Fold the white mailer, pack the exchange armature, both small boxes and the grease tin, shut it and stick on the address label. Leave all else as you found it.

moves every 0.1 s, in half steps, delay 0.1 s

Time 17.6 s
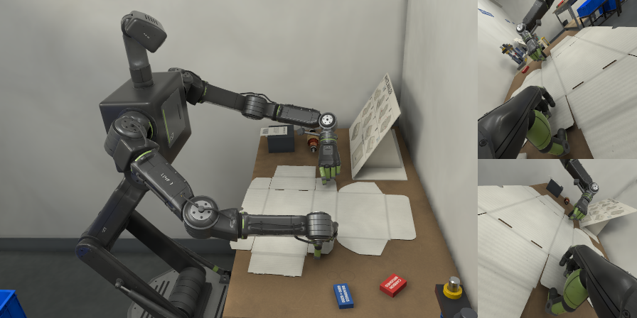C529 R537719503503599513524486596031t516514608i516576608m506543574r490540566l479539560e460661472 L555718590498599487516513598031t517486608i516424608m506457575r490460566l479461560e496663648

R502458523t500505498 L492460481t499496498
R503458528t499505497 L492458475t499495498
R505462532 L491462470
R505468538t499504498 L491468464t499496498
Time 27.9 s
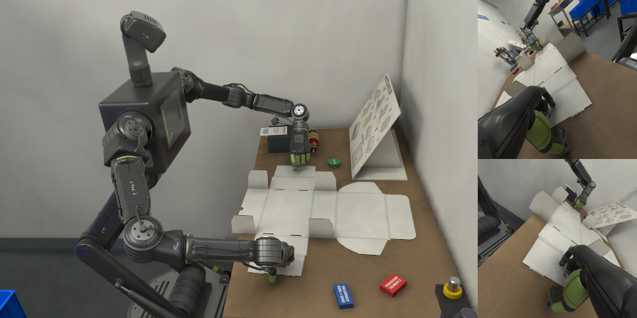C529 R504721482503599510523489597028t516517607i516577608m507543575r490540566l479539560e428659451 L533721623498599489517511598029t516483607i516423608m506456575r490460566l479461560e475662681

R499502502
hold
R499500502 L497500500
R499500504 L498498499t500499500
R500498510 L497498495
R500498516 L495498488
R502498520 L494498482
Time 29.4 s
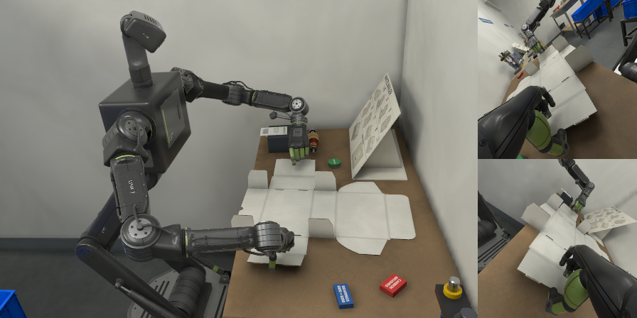C529 R505712488503599512524487596030t517515607i516577608m507543575r490540566l479539560e428656449 L532711617498599487516513598031t516485608i516423608m506456575r490460566l479461560e475660682

R507468545e514492501 L489468457t499496498
R509476549t499504498e517496504 L488478451t499496498
R509486552e518504507 L488486449
R511492553t499502499e519508508 L488492449
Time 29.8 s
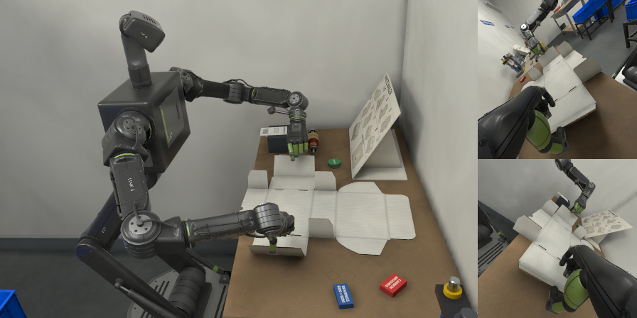C529 R507703495504599512524487596027t516518606i516577608m507543575r490540566l479539560e430654449 L530703610499599487516513598027t516482606i516423608m506456575r490460566l479461560e477658681

R511494550 L488494451e516502484
R509484543t499498500 L490484458t500502501
R508470538 L492470462
R507460542t500497501 L490460458t500503501
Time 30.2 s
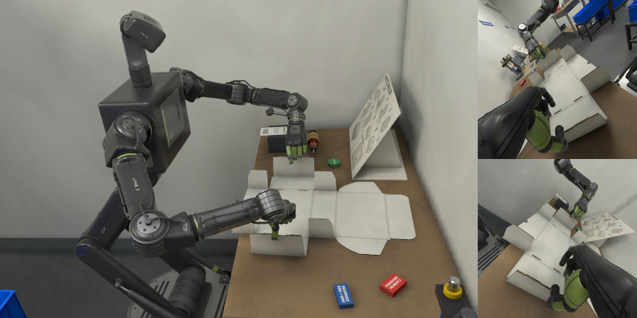C529 R509701505503599513524487596025t515520605i516577608m507543575r490540566l479539560e434655451 L528701600498599487517514598026t515480605i516423608m506456575r490460566l479461560e480659678

R507460552 L484458450
R509468564t501498501 L483468439
R514482565 L484482435
R510504547 L488504451
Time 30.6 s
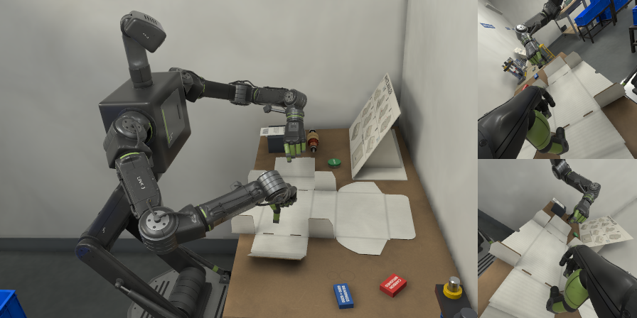C529 R511693516503599513523486596028t515517607i516577608m507543575r490540566l479539560e440655453 L526693589498599486517514598028t516483607i516423608m506456575r490460566l479461560e484658674

R504512524 L493514476
R495484496 L499482507
R492444475 L502442525
R491422470 L505422532
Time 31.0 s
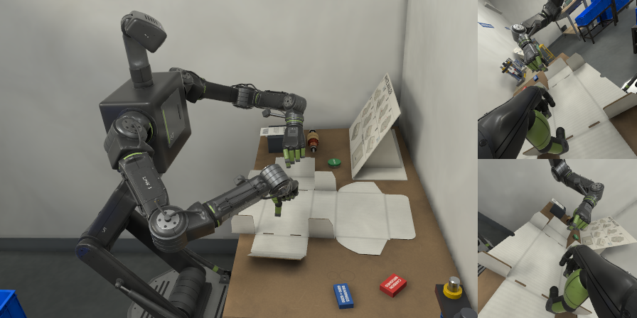C529 R512693522503599513524486596028t516517607i516577608m507543575r490540566l479539560e443656455 L525693583498599486517514598028t516483607i516423608m506456575r490460566l479461560e486659670

R493426474 L504428527
R496454483 L503454515
hold
L499498502
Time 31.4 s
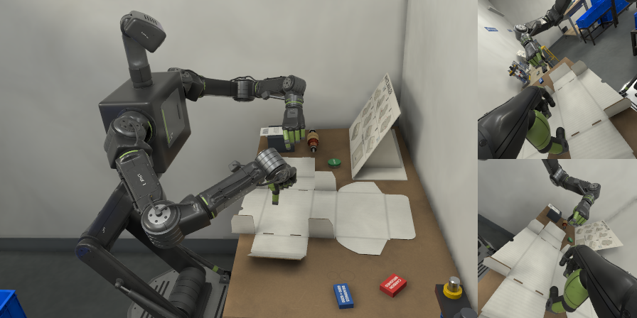C529 R511679517504599514523486596028t516517607i516577608m507543575r490540566l479539560e442650452 L526679588498599486517514598028t516483607i516423608m506456575r490460566l479461560e487654673

R499498502
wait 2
L497498500
R499498502 L496496502
hold
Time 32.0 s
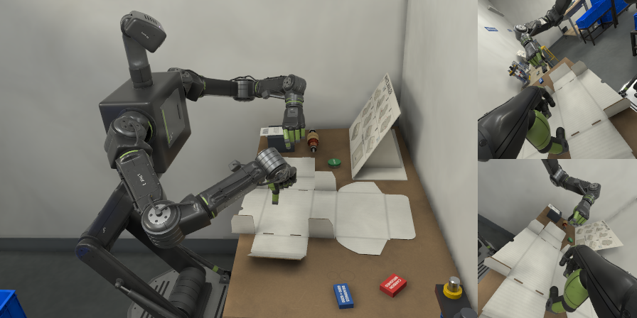C529 R511679517504599514523486596028t516517607i516577608m507543575r490540566l479539560e442650452 L526679589498599486517514598028t516483607i516423608m506456575r490460566l479461560e487654673

L497498500
R497498500
hold
Lt501501501i500499502
Lt502504508i500493510m499499511
Lt503513515i502482516m498489532
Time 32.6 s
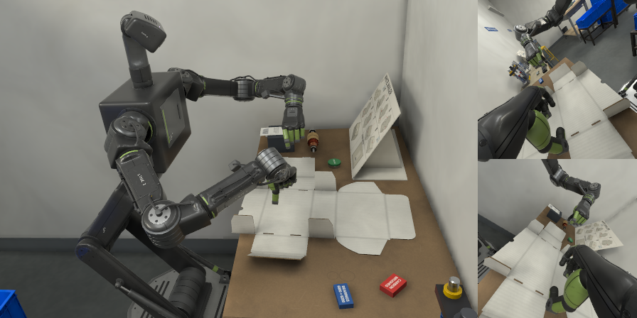C529 R511679517504599514523486596028t516517607i516577608m507543575r490540566l479539560e442650452 L525679589498599486517514598029t516483607i516423608m506456575r490460566l479461560e487654673

Lt498523515i505476513m499459546
Lt499523508i507482505m501446537
Li506492500m502452516
Lt499506499i503498499m501473502
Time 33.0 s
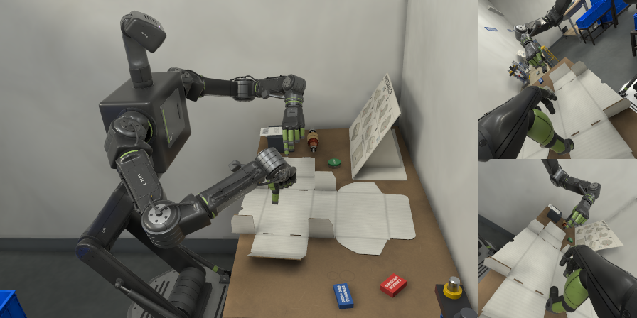C529 R511679517504599514523486596028t516517607i516577608m507543575r490540566l479539560e442650452 L525679589498599486517514598082t516506624i520396625m505421623r490460566l479461560e487654673

hold
Lm500496500
hold
Lt500501500
hold
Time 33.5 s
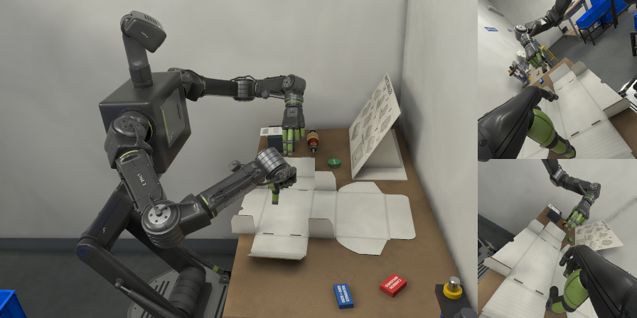C529 R511679517504599514524486596028t516517607i516577608m507543575r490540566l479539560e442650452 L525679589498599486517514598096t515512623i523398626m506394625r490460566l479461560e487654673

Rt501498505i500504506m499500505
Rt502490513i502514515m499503523
Rt500480516i505523515m498526543
Rt499476510i507522508m500558542
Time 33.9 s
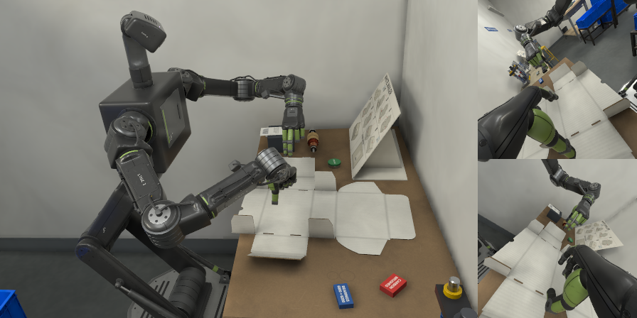C529 R511679517504599514524486596040t518510617i517588620m506544591r490540566l479539560e442650452 L525679589498599486517514598096t515513623i523398626m506394625r490460566l479461560e487654673

Rt501482503m501558524
Rt499492500i503505500m502534505
Rt498496500m501513500
Ri501500500
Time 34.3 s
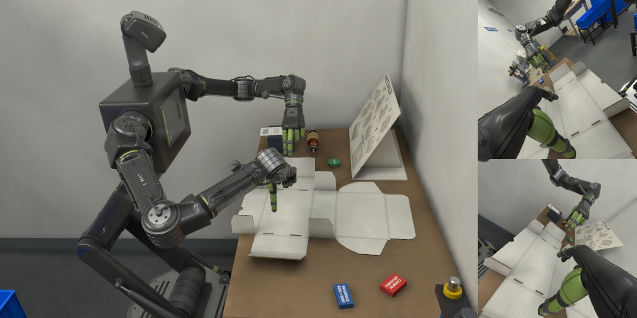C529 R511679517504599514523486596096t517489623i523606624m506602625r490540566l479539560e442650452 L525679589498599486517514598096t515512623i523398626m506394625r490460566l479461560e487654673

hold
Rm500501500
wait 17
R456508510500498487500t500515502i500491501m500490500e457494477 L540508489508500509500t500489502i501507500m500510500e531494459
R414518520499498476500t500518502i500488501m500488500 L582518476516502516500t500487502i501509500m500512500e561486416
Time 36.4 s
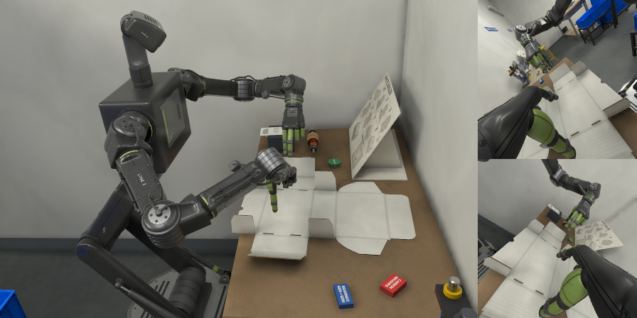C529 R511679517504599514524486596096t515488623i524604625m506606626r490540566l479539560e442650452 L525679589498599486517514598096t515512623i523399626m506394625r490460566l479461560e487654673

R399524523500498472500t500516501m500489500 L592522470517502517500t500486501i500509500m500511500e566482394
R404526522502498473500t500511500m500489500 L585526472516502516500i500508499m500511500e556478391
R420536522502498478500t500512500i500494499m500488500 L570534477514502514500i500510500m500512500
R438546522500498484500t500514500i500491499m500488500 L554544482512500510500i500510500m500512500
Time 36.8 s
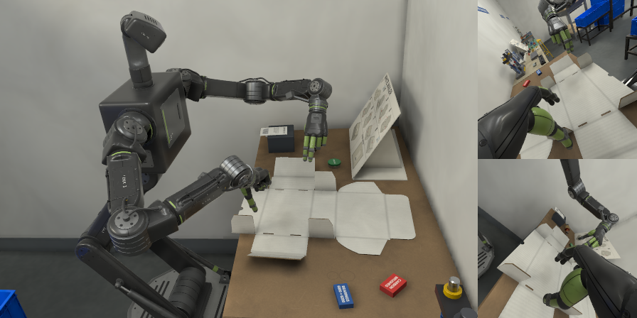C529 R493684521523596513519482597070t515507625i524592626m506592626r490540566l479539560e421647444 L543684584485599497516506598074t515497626i524409626m506408626r490460566l479461560e500650653

R462552518500500490500t500511500i500491500m500488500 L534554487507500504500t499498498i500511500m500512500
R480556512501500496500t500502500i500489500m500489500 L518560491504500501500t500492500i500511500m500511500
R489556507t500502500i500489500m500494500 L508558496t500489500i500505500m500506500
R496550505t500499500i500500499m500499500 L501550498t500489500i500504500m500504500
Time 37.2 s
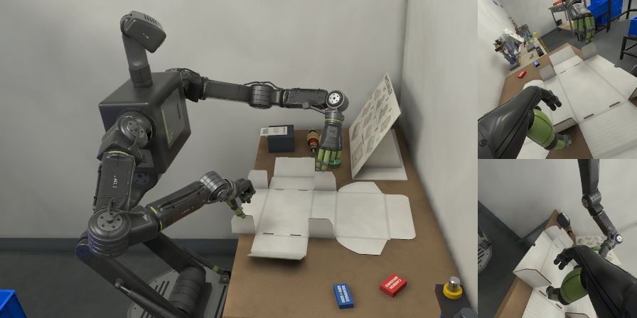C529 R484696524531594514517480597044t515520625i524580626m506576626r490540566l479539560e412647443 L552695581479598503516500599054t515493625i524424626m506424626r490460566l479461560e504649638

R497530503t501512498i500497499m500495498r500500499l500500499 L499530502t500490500
R499508502t500502500i500497500m500498500r500499500l501500500 Lt500497499i500505499m500504499l500500499
Rt501509498i500492499m500494498r500500499l500500499 Lt501485497i499509498m500509497r500500497l500500498
Rt499496501i500498501m500501501r500500501l500500501 Lt500495499i500502499m500502499r500500499l500500499
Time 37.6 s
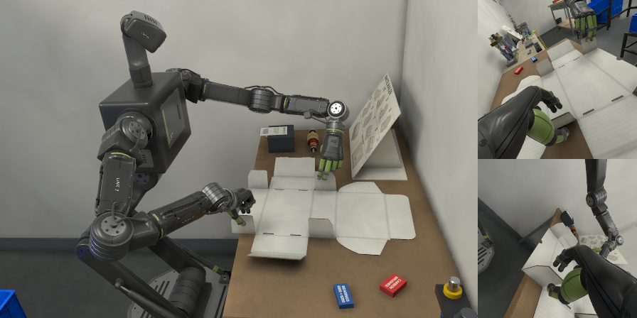C529 R484703524531594514517480597032t516525624i524574625m506571625r490540566l479539559e412650444 L552703580479598504516500599038t515481625i524428626m506428625r490460566l479461560e503652635

Lt500500501i500496501m500497501r500500501l500500501
hold
R500498503t500498500 Lr500500501
R502498501 Lt500501500
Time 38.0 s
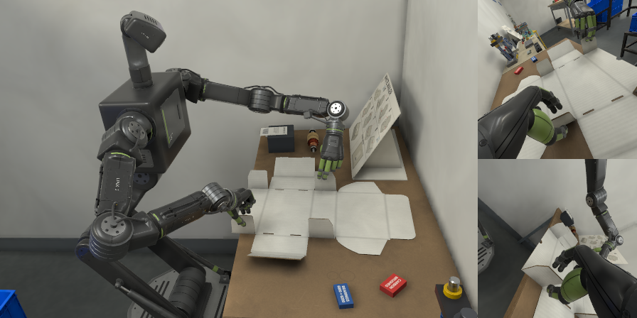C529 R484703524531594514517480597035t515522625i524572626m506572626r490540566l478539560e412650444 L552703580479598504516500599034t515478624i523428626m506429625r490460566l478461560e503652636

Rl500500499
hold
R499498502500500497500
hold
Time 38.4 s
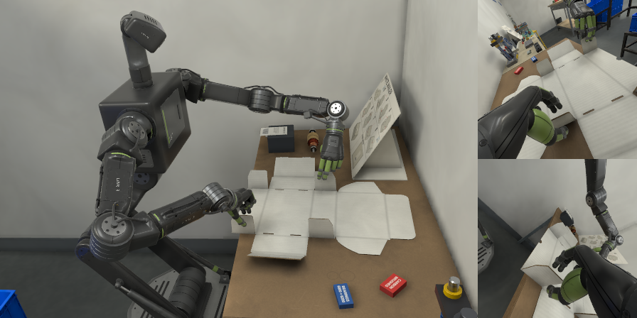C529 R484703524531594514517480597036t515522624i524572626m506572626r490540566l478539560e413650444 L552703580479598504516500599036t515478625i523428626m506428625r490460566l478461560e503652636

R497498503500500500500t500505500i500493500m500494500 Lt500494500i500506500m500505500
L497498500
R499498504t500505500i500492500m500494500 Li500507500m500505500
Rt500505500i500492499m500494500 Lt500495500i500506500m500505500
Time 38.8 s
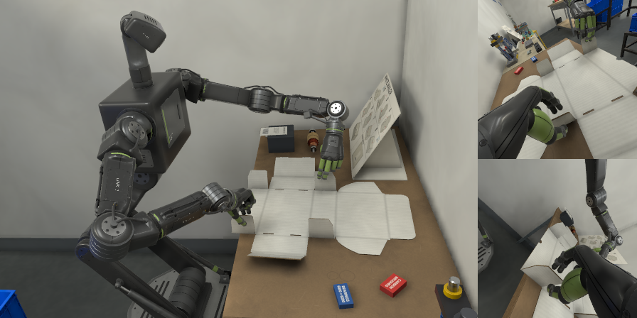C529 R484703525531594514517480597027t515525624i524567626m506568626r490540566l478539559e412650444 L552702580479598504516500599028t515474625i523432626m506432625r490460566l478461560e503652636

Rt500504500i500493499m500494500 L497498500t500496500i500506500m500505500
R499498504t500504500i500493500m500494500 Lt500496500i500507500m500505500
Rt500504500i500495500m500494500 L497500500t500496500i500507500m500505500
Rt500505500i500495500m500494500 L498500499t500495500i500507500m500505500
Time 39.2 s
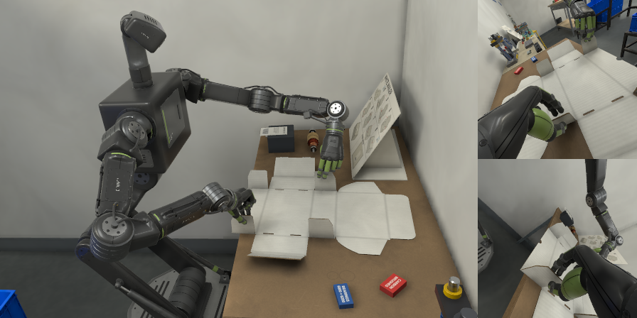C529 R484703525531594514517480597015t515530625i524559626m506561626r490540566l478539559e413650444 L552703580479598504516500599016t515469625i524439626m506438625r490460566l478461560e503652636

R497500503t500505500i500494500m500494500 Lt500495500i500507499m500505500
Rt500505500i500495500m500494500 L497498500t500495500i500506499m500505500
R499498504t500505500 L497498500t499495500m500505500
R499498504m500497499 L497498500t500499500i500501500m500505500
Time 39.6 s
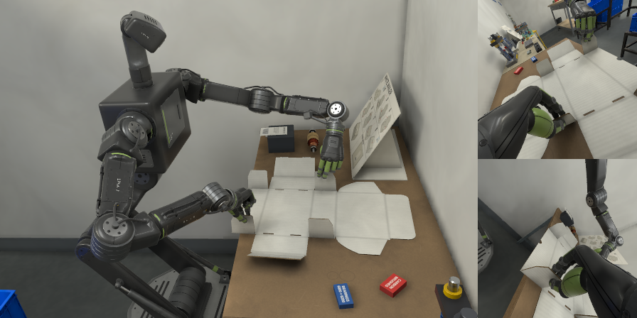C529 R484703525531594514517480597004t515535625i524553626m506554626r490540566l478539559e413651445 L552703580479598504516500599004t516464625i524447626m506443626r490460566l478461560e503652635

Rt501516494i498491496m500493495r500500498l501500499 Lt501491497i499504498m500503498r500500499l501500499
Rt504530485i495483492m499486491r500500497l501500497 Lt503475489i497512495m499509494r500500497l501500498
Rt506540476i493478489m498481487r500500497 Lt505462479i495519490m499515489l501500497
Rr500500497l501500497 Lt506461477i494521489m499517489r500500497
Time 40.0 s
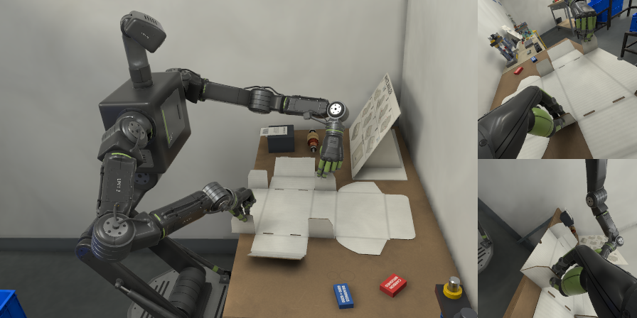C529 R484703526531594514517480597000t515538624i524551625m506551625r490540565l479539558e413651445 L552703579479598504516500599000t515461624i524449625m506447625r490460565l479461559e503652635

Ri493478489m499481488r500500497 Lm499518489r500500497l500500497
Rr500500497l501501498 Li495522489r500500497
Rr500500497l500500498 Lr500500497l500500498
Lr500500497l501499498
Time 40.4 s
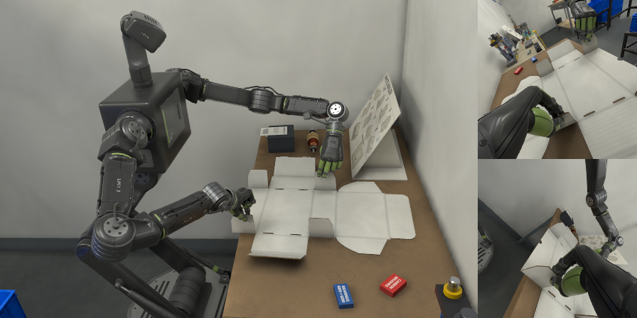C529 R484703526531594514517480597000t515539624i524551626m506551625r490540561l479539555e413651445 L552703579479598503516500599000t515460624i523449625m506448624r490460562l479460556e503652635

R499500502t506538478i493477488r500501497l500500498 L496500502500500497500
R503508500501500508500 L492508504499500489500m498517490r500499498l500499498
R508512499503500518500 L485512506497500482500
R515510497505500525500r499501499l500501499 L479512506495500478500
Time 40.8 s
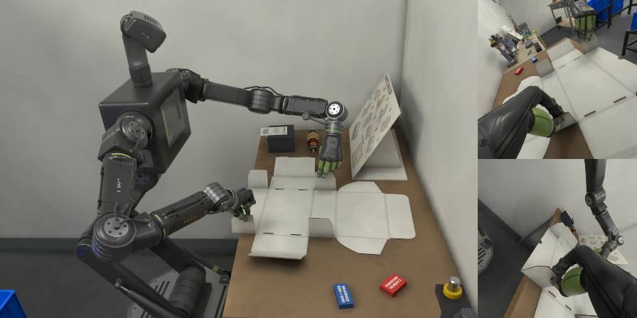C529 R484703526529595515517480596000t515539624i524551626m506551625r491541558l479540552e414651445 L551703579483598503516500599000t515460624i523449626m506448624r490460558l479459553e502653638

R522508495506500531500 L476512507496500476500i494522488r499499498l500499498e477518566
R529508493506500534500 L475512508498500475500e474516567
R530508491507502532500t506538477i493478488r500501499l500501499 L472512508498502475500
R529510493506502528500 L471514510496502476500r500498499
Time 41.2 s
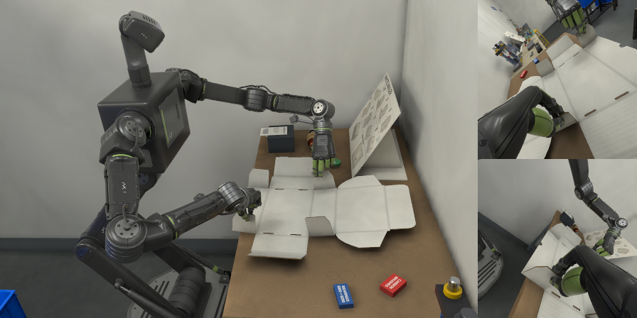C529 R487703525509598520521479595000t515540624i524551626m506551624r490541557l479541552e421655447 L548702580502600499516500599000t515460624i524449625m506448624r490459556l478458551e498657651

R528512494504500524500 L470516509497500479500
R528514494502500520500 L470516509498500483500
R528516492501500514500 L470516509499502489500
R526516493 L472516508498502496500
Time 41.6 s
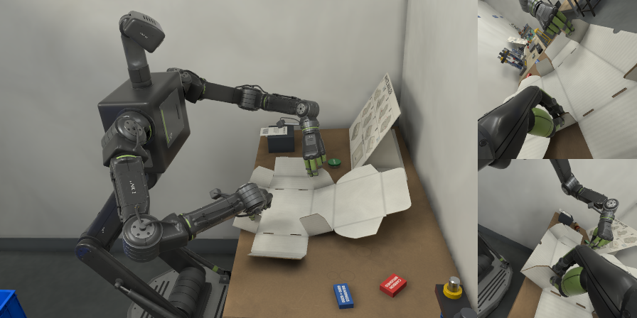C529 R492702525492597524525479595000t516540623i524551626m506551625r490542556l478541551e429658450 L544702581519598496516501599000t515460624i524449625m506448624r490457555l478458551e492659661

R525518495498500499500 L475518508496502499500
R526518493496502492500 L475518508494504501500
R525518492495502488500 L475518508493504502500
R522518495494500482500t504536479m498479486r500501499 L475518508490504502500
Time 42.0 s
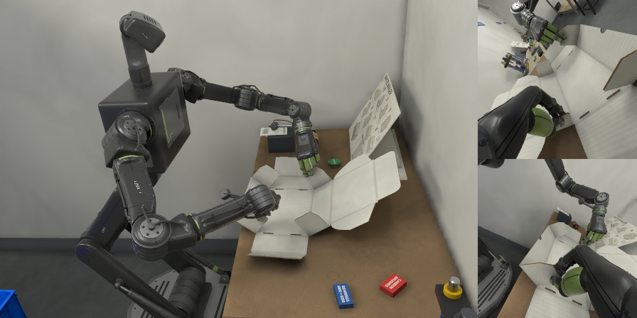C529 R497703524491597524525479594000t516541623i524552626m506552626r490542556l478541551e433659452 L540702582524597492517504598000t515460624i524449625m506448624r490457555l478458551e488660666

R522518495493500476500 L475518508489504504500i493522488m499515491
R519520495493500476500 L478518508489504504500
R518524494495500478500 L479518506487504503500
R515526494495500478500 L479518506488504505500
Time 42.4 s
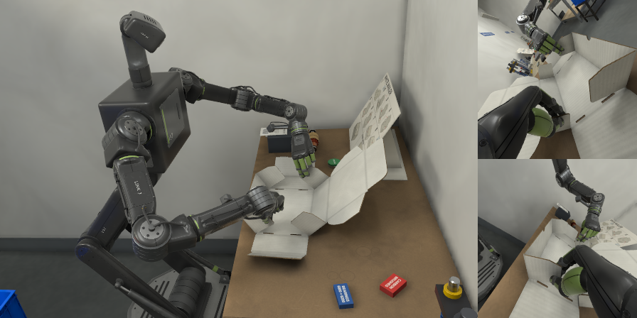C529 R502705523504598521522479595000t517541623i524552626m506552626r490543556l478541551e432660453 L537703583524596483519512597000t513460623i524449625m505448624r490457555l478458551e484663670

R514530496493502476500e487504497 L479516506486506507500
R511532496492500475500 L481516505488506505500
R507532498492500475500 L481516505488504505500t510463478i493524487
R504530498495500478500 L478518505487504503500
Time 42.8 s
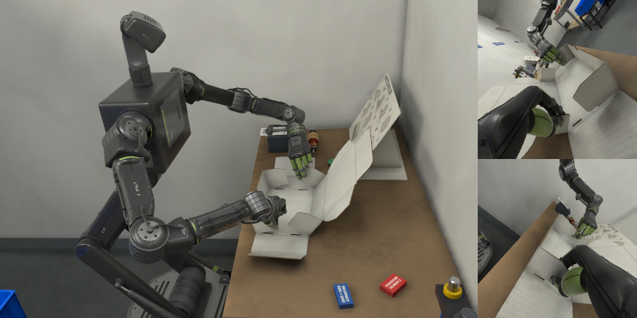C529 R506710522520597517519479596000t517541623i524552626m506552626r490543556l478541551e430661452 L535705583523593473522522595000t513459623i524449626m505447624r490457555l478458551e480665673

R501526498497500482500 L474522507487506497500
R498520499m498478485 L472526506488506493500
R498514499498500496500 L473528504489504491500
L475528502493502489500t511464479i493525485m500518490
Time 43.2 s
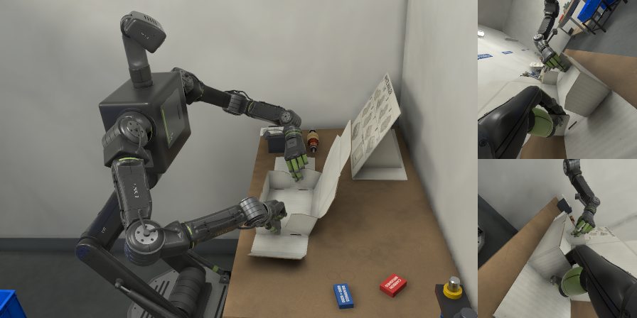C529 R507714522531594515517479596000t516541623i524552626m506552626r490543556l478541551e427663452 L531708584526589463526530592000t513459623i524448626m505447624r490457555l478458551e475668676

L477524499497500485500e477504515
L480518489498494480500
L483512483498490477500
L484508479498488477500
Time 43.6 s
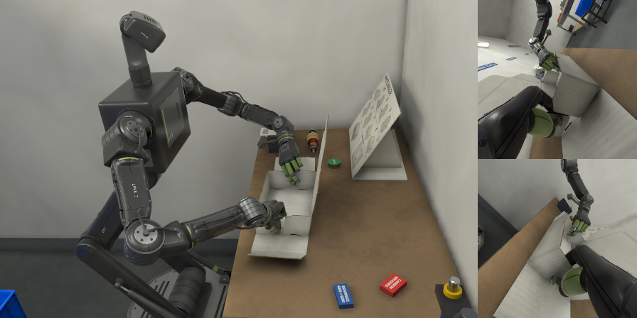C529 R507714522531594515517479596000t516541623i524552626m506552626r490543556l478541551e427663452 L529711584539583460528530591000t513458623i523448626m506447625r490457555l478458551e469670679

Rt505535480m498477484 L485506480498490480500
Li493527485
hold
hold
